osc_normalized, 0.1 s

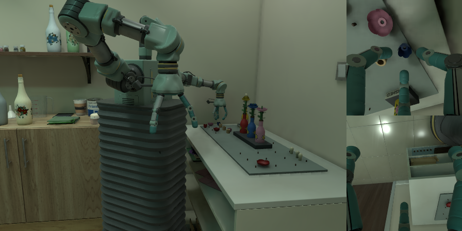R 388 -426 280, 0 0 -100, 0 100 0, 142, tips 0 -82 147, 71 41 147, -71 41 147. L 161 770 70, 0 0 -100, -57 82 0, 45, tips 0 31 146, 27 -15 146, -26 -15 146. Base. Camera 766 -1101 451, -46 87 -19, 88 47 1

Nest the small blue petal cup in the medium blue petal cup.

[0.000, 0.000, 0.000, 0.000, 0.000, 0.000, -1.00, 0.000, 0.000, 0.000, 0.000, 0.000, 0.000, 0.000, 0.000, 0.000, -0.001, 0.001, -0.041, 0.000, 0.000, 0.000, 0.42, 0.000, 0.000, 0.000, 0.000, 0.000, 0.000, 0.000, 0.000, 0.000, 0.000, 0.000, 0.000]
